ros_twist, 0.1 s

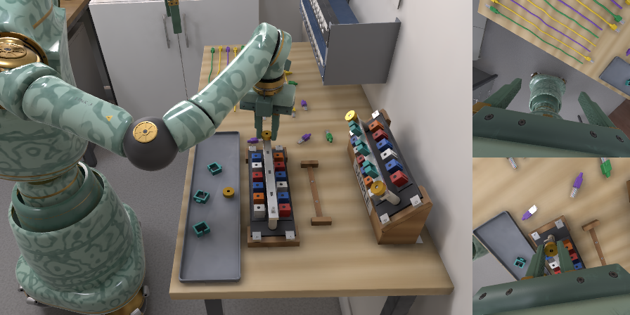R 592 -323 85, 0 0 -100, 86 -51 0, 23. L 457 48 228, 0 0 -100, 0 -100 0, 110. Camera 360 -968 625, 18 72 -67, 96 -27 -4

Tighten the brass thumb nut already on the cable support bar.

right_twist: {linear: {x: -0.002, y: 0.000, z: 0.004}, angular: {x: 0.00, y: 0.00, z: -0.56}}
right_gripper: {position: 0.000}
left_twist: {linear: {x: 0.000, y: 0.000, z: 0.000}, angular: {x: 0.00, y: 0.00, z: 0.00}}
left_gripper: {position: 0.110}
